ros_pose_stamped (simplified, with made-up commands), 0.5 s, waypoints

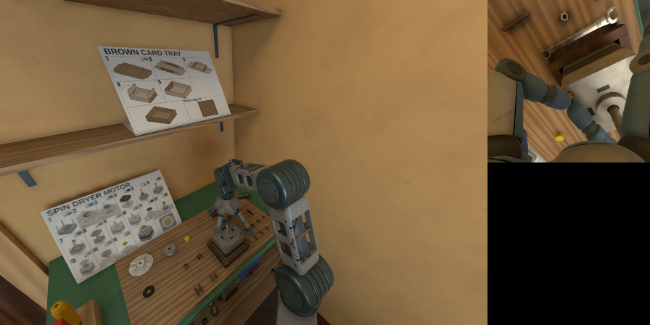R 548 -14 104, 0 0 -100, -60 80 0, 2, tips 0 -10 128, 115 0 146, 0 11 128, -109 0 150. Base. Camera 24 129 728, 80 -33 -50, -38 -93 0
pose: {position: {x: 0.5477, y: -0.0137, z: 0.1036}, orientation: {x: 0.316, y: -0.949, z: -0.001, w: 0.001}}
gripper: {position: 0.0017}
thumb: {thumb_x: 0.0000, thumb_y: -0.0100, thumb_z: 0.1280}
index: {index_x: 0.1146, index_y: 0.0000, index_z: 0.1462}
middle: {middle_x: 0.0000, middle_y: 0.0107, middle_z: 0.1277}
ring: {ring_x: -0.1093, ring_y: 0.0000, ring_z: 0.1497}
base: {forward: 0.0000, left: 0.0000, turn_left: 0.000}

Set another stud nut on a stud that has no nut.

pose: {position: {x: 0.5474, y: -0.0142, z: 0.1025}, orientation: {x: 0.320, y: -0.947, z: 0.001, w: 0.005}}
gripper: {position: 0.0064}
thumb: {thumb_x: 0.0000, thumb_y: -0.0136, thumb_z: 0.1280}
index: {index_x: 0.1147, index_y: 0.0000, index_z: 0.1465}
middle: {middle_x: 0.0000, middle_y: 0.0142, middle_z: 0.1277}
ring: {ring_x: -0.1089, ring_y: 0.0000, ring_z: 0.1499}
